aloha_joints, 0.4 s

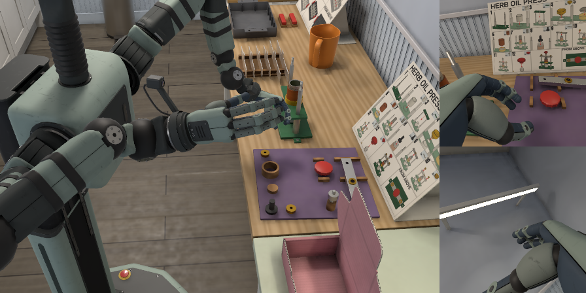R joints 143 61 73 140 36 62 31, 475 -135 604, 70 70 11, 61 -67 42, 81, tips 13 -10 103, 18 89 104, 3 90 105, -11 90 102. L joints 141 45 -32 124 -34 34 -5, 450 392 156, 47 -44 -76, -68 -74 1, 29, tips 13 -19 104, 20 -60 105, 5 -60 105, -8 -34 55. Torso joints 785. Base. Camera 584 -730 1032, -21 73 -65, 96 27 -1
[2.468, 0.786, -0.551, 2.173, -0.602, 0.589, -0.079, 0.36, 0.013, -0.019, 0.104, 0.020, -0.060, 0.105, 0.005, -0.060, 0.105, -0.008, -0.034, 0.055, 2.499, 1.056, 1.267, 2.451, 0.630, 1.086, 0.537, 1.00, 0.013, -0.010, 0.103, 0.018, 0.089, 0.104, 0.003, 0.090, 0.105, -0.011, 0.090, 0.102, 0.785, 0.000, 0.000, 0.000]

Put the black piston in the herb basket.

[2.272, 0.810, -0.354, 2.131, -0.696, 0.475, -0.319, 0.40, 0.013, -0.017, 0.105, 0.020, -0.062, 0.105, 0.005, -0.062, 0.105, -0.008, -0.034, 0.056, 2.499, 1.057, 1.267, 2.451, 0.630, 1.086, 0.537, 1.00, 0.013, -0.010, 0.103, 0.018, 0.089, 0.104, 0.003, 0.090, 0.105, -0.011, 0.090, 0.102, 0.785, 0.000, 0.000, 0.000]
